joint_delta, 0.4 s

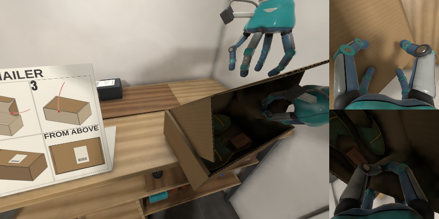R joints 41 45 -55 108 40 -46 94, 510 -108 957, 54 52 -66, 82 -51 26, 1, tips 0 -7 121, 8 0 122, 0 7 122, -7 0 122. L joints 92 4 -70 38 -88 92 116, 519 -40 1058, -11 -4 -99, 43 90 -8, 74, tips 0 47 124, 46 0 123, 0 -40 123, -47 0 123. Torso joints 543. Base. Head 24 36. Camera 157 35 1153, 74 33 -59, 41 -91 0

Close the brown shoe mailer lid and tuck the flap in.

R503501500501500499499499t500517488i472505477m500472477r528500477 L501498494503494500503499t500500500i500500500m500500501r500500500 B500500500
